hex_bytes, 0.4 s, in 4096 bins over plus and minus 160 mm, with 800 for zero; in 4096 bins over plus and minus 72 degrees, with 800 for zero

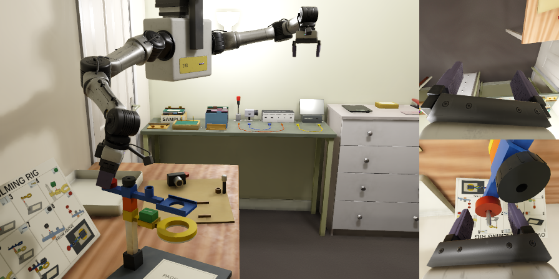R -298 402 996, -33 94 -1, 6 2 -100, 68. L 441 99 1741, -1 100 -8, -93 2 37, 94. Base. Camera 691, 0 28 96, 100 0 0

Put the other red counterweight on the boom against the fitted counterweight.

80668E55B80D805819466800800800800800800000800800800
